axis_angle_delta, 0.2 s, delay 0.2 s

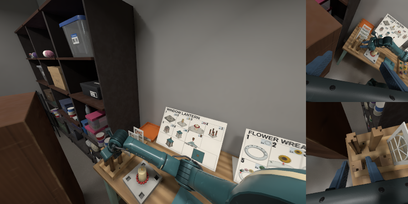R 576 -6 145, 48 28 -83, 50 -86 0, 40. L 471 305 477, 43 -64 -64, -69 -69 22, 110. Base. Head -26 23. Camera 112 -41 629, 83 -41 -39, -44 -90 0

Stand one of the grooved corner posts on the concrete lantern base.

right position: 0.0 0.0 -0.1; rotation: 0.22 -0.85 -0.47 0.1; gripper: 1.0
left position: 0.0 0.0 0.0
base: 0.0 0.0 0.0
